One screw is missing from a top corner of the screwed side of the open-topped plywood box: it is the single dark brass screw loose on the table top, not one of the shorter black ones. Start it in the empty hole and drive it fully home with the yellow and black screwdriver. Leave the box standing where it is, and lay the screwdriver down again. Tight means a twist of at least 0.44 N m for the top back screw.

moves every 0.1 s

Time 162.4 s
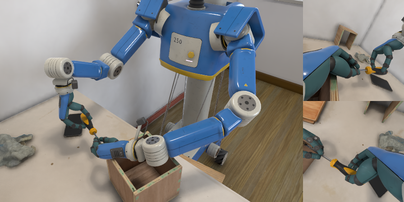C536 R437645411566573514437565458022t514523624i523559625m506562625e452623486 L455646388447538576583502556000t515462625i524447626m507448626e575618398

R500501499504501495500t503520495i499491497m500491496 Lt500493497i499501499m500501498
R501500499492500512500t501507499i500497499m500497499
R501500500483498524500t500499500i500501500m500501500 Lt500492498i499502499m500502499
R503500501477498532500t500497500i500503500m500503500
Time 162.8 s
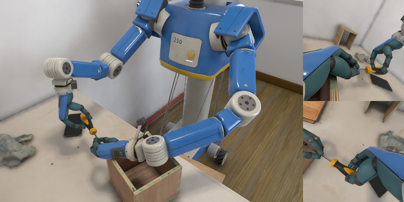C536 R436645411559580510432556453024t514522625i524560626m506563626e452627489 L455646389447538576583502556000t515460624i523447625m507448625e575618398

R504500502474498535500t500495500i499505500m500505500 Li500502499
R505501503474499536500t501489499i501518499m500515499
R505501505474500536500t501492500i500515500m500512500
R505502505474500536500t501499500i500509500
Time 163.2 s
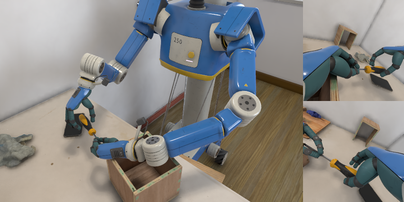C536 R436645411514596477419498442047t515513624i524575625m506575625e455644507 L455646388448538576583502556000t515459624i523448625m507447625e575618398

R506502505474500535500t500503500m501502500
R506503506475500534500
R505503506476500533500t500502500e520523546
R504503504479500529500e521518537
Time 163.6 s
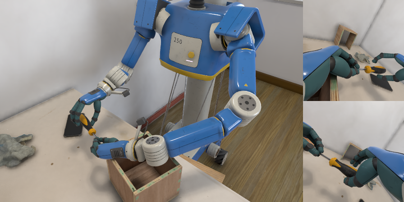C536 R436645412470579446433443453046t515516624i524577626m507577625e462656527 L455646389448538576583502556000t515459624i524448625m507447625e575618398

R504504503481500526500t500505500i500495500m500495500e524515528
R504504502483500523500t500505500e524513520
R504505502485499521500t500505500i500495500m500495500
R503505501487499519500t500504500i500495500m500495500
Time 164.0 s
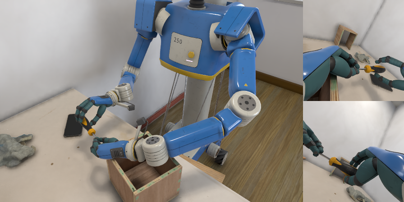C536 R437645413449550430457415471037t515520624i524572626m507572625e471661535 L455646389447538576583502556000t515458624i524448625m507447625e575618398

R503504500488500517500t500504500i500495500m500495500
R502502500492500511500t500504500i500495500m500495500
R501500500t500504500i500494500m500495500
Rt500499500i500494500m500501500
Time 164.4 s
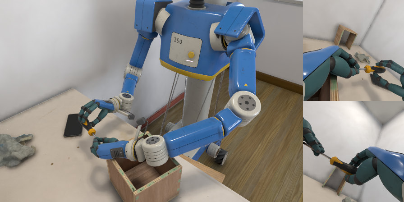C536 R437646413442533425472406481029t515523625i524566626m507567626e474662537 L455646389447538576583502556000t515459624i524448625m507447625e575618398

Rt500506499i500497499m500498499
Rt501517496i499494497m499494497
R500500499501501500500t502527492i498490496m499489496 Lt501496499i500501500
R501499497502502500500t503526492i498488496m499488496 Lt500500499i500498500m499499499
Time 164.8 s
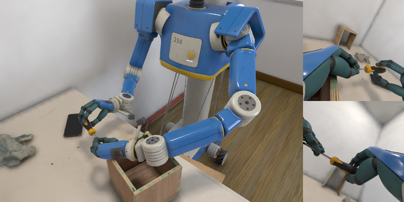C536 R437646413442533426471406481026t515525624i524566625m506566625e474662536 L455646389448538576583502556000t515459624i524448625m507447625e575618398

R501498497505502496500t503525492i498487496 Lt500505500i500494501m500495500
R501497497507501491500 Lt500506500m500494500
R500497498510500486500e505501493 Lt500506501i500495501m500494501
R500496498512500483500 Lm500497500
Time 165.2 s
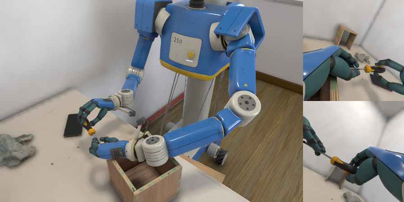C536 R437646412445546430461412473025t514525624i523565625m506566625e477663534 L455646389447538576583502556008t515464624i524442626m507441625e575618398

R499496497513500481500 Lt500501500i500499500m500499500
R499496497515500478500
R498496496518500474500e479488472 Lm500501500
R498496496521501470500e477483462
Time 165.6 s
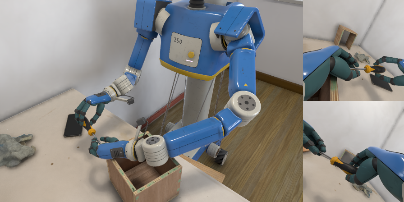C536 R437646412463574443437435457025t514525624i523565625m506566625e471660527 L455646389447538576583502556010t515465624i524441626m506440625e575618398

R497497495523501467500
R497498495525500465500e475471450
R497499495525500464500e472464451
R497498495525501463500e476460452
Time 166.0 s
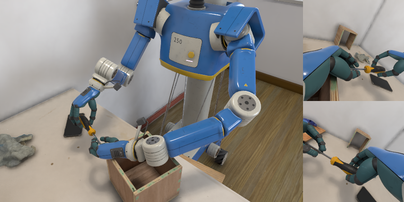C536 R437646412504596473418488444025t513525624i523565625m506566625e461649509 L455646389447538576583502556009t515465624i524441626m506441625e575618398

R497499495525501463500e480458454 Lt500496500i500506500m500505500
R498501495525501463500e477453460
R498502496525501464500e480452464 Lt500496500i500507499m500505500
R497501496523501466500 Lt500496500i500505499m500501500
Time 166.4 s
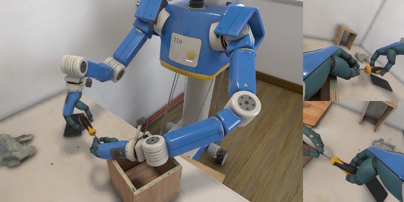C536 R437647412552585505427548451025t513525624i523565625m506566625e453631492 L455646388447538576583502556000t515461624i524447626m506445625e575618398

R499501497518501474500 Lt500496500m500499500
R501500498510501486500 Lt500499499i500501499m500502499
R501499498498500503500t503513497i500493499m500494498 Lt500495498i499502499m500504499
R501497498487499519500t500499500i500499500m500499500
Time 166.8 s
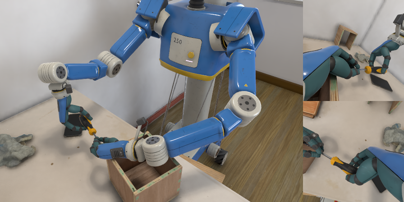C536 R437646412569571516439568460025t514525624i523565625m506566625e451623486 L455646388447538576583502556000t515460624i524449625m507447625e575618398

R502496499479499529500t500498500i500502500m500502500 Li499502499
R503496500476498534500t500496500i500504500m500504500 Lt501495498i499503499m499503498
R504497502475499535500t501492500i500510500m500510500
R504499503475499535500t502492500i500509500m500510500
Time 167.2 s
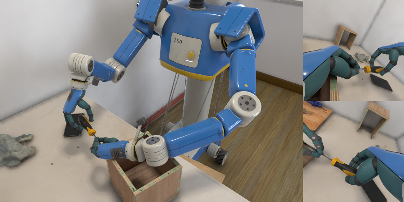C536 R437645411530595490420520444036t513520624i523571625m506571625e453639500 L455646388447538576583502556000t515458623i523450624m506447625e575618398

R505500504475500535500t501496500m501506500 Lm500503499
R505501505475500535500
R505502505475500534500
R504503505475500534500m500499500
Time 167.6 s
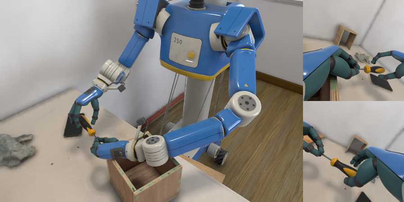C536 R437645412484589457425460447046t515516624i523577625m507577625e458652520 L455646388447538576583502556000t515459623i523450625m506447625e575618398

R503504505477500532500e520520542
R502505504480500527500t501501500e520515532
R501505503483500524500t501505500i501495500m500495500e520512522
R501505501485500521500m500495500e519510514
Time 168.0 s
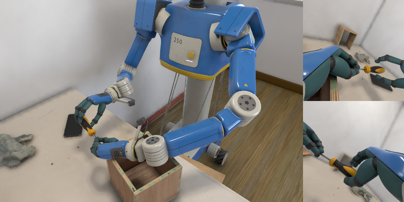C536 R437645413454559434449421465043t515517624i524575625m506575625e467659534 L455646388447538576583502556000t515459623i523450625m506447625e575618398

R501505501487500519500t500505500i500495500m500495500e515507509
R501505500488500517500t500504500i500495500m500495500e508503504
R501504500491500514500t500504500i500495500m500495500
R500501500495500507500t500504500i500495500m500495500
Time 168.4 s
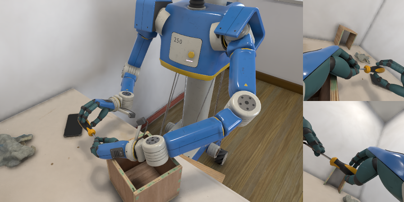C536 R438646413442535426471407479031t515523624i524568625m506569625e470661537 L455646388447538576583502556000t515459623i523450625m506447626e575618398

R499499500t500504500i500495500m500495500
Rt500499500i500495500m500494500
Ri500495500m500500499
Rt500508498i499498499m500497498
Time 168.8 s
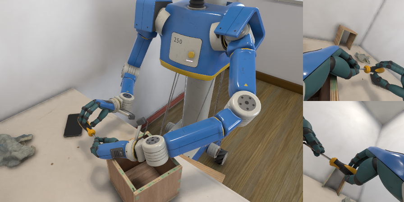C536 R438646413442533426472406481027t516522625i524563626m506565626e470660537 L455646388447538576583502556000t515459623i523450625m506447626e575618398

R501500498501500499500t501520496i499495498m500494497 Lt500499500i500499500m500501499
R501499497502500497500t502528492i498490496m499489496 Lt500503501i500495501m500497500
R500497497505500492500t502527491i498488496m499487495 Lt500506501i501492501m500494500
R500496497509500488500i498487496m499486495 Lt500507501i501492501
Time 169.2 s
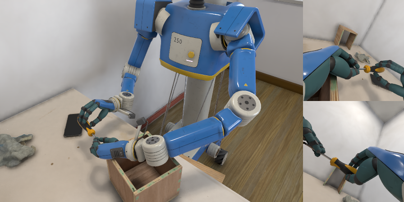C536 R438646412443538427467408478023t515526624i523563625m506565625e471661536 L455646388447538576583502556001t515461624i524445625m506444626e575618398

R500495497512500484500 Li500494500m501496500
R499495497513500482500t504526492 Lt500502500i500498500
R498495497515500479500e483492483 Lm500500499
R498495496517500477500e478488476 Lm500501500
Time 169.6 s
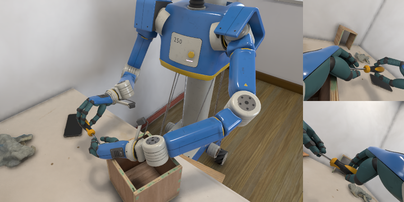C536 R437645412456563436446425463023t514525624i523562625m506564625e469660532 L455646389447538576583502556010t515466624i524440626m507440625e575618398

R497495496520500473500e478484467
R496494495523501469500e480480457
R496496495524501466500e483475450
R496497494525501465500
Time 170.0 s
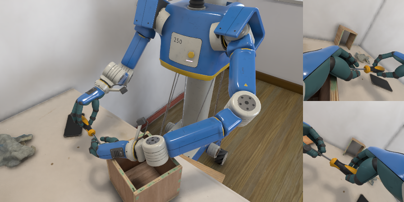C536 R437645412488591461422467446023t514525624i523562625m506564625e461652516 L455646388447538576583502556010t515465624i524441626m507441626e575618398

R496498494525501464500
R496499494526501463500 Lt500496500i500506500m500506500
R496500495526501464500t505528491i499489496m500488495e480455457
R496501495525501465500e480451462 Lt500496500i500506499m500506499
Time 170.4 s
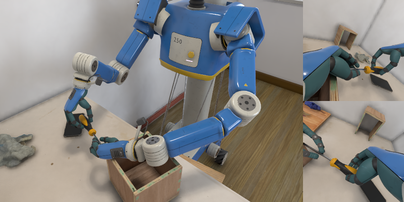C536 R437645411537593495421528446023t514525624i523562625m506564625e456637496 L455646388447538576583502556003t515463624i524445626m507445626e575618398

R496502496523502467500 Lt500496500i499505499m500501499
R498503496521502469500 Lt500496500
R500502497513501481500 Lt500499500i499500500m500501500
R501500498504501494500t504521494i498492497m499491496 Lt500496498i499501499m499504499
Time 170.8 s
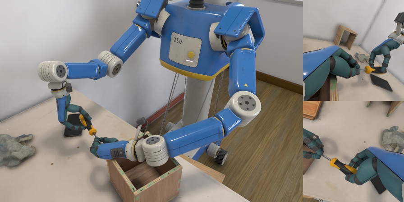C536 R437645411570569517440570461023t514525624i524562625m506564625e452620484 L455646388447538576583502556000t515461625i524448625m507446625e575618398

R502499499492500511500t501507499i499497499m500497499 Lt501494497i499502499
R502498499483499524500t500499500i500501500m500501500 Li500503499m499504498
R503498500478498531500t500497500i501503500m500503500 Lt500494498m500503499
R504499501475498534500t500495500i501505500m500505500
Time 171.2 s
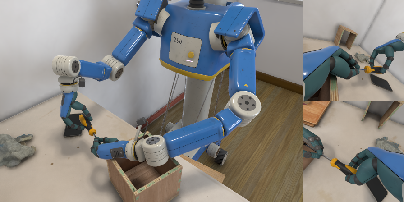C536 R437645411549587503426543448027t514523625i524564625m506566625e453631492 L455646388447538576583502556000t515459623i524449625m506448625e575618398

R505500503474499535500t501490499i500513500m500512499
R505500505474500535500t501493500i500511500m500510500
R505501505475501535500t501497500m500506500
R504502505475501535500t501501500
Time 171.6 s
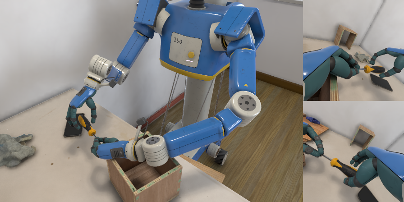C536 R437645411502595469420483443047t515515624i524576625m506577625e458648511 L455646388448538576583502556000t516458623i524450624m506448626e575618398

R504503505475500534500e514526550
R504503505476500533500t500501500e517522546
R503504505479500530500e521518538
R503504504481500526500t500505500i500496500m500495500e523515528
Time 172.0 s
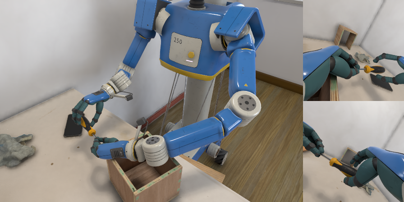C536 R437645412463572441439433457046t515516624i524577625m506577625e464657530 L455646388448538576583502556000t516458623i524450624m506448626e575618398

R502505502484500523500e522513520
R502505501486500520500t500505500i500496500m500495500e520510512
R501505501487500519500t500504500i500496500m500495500e514506508
R501504500488500517500t500499500i500496500m500495500
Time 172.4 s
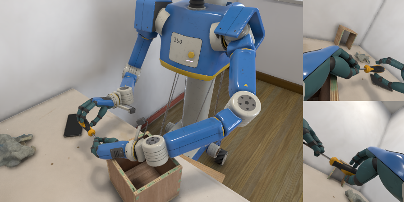C536 R437646413445544429463411474035t515521624i524572625m506571625e472661536 L455646388447538576583502556000t516458623i524450625m506448626e575618398

R501503500492500511500i500496500m500495500 Lt500496499
Ri500496500m500495500
R500499500499500501500i500496500m500495500
Ri500496500m500501500
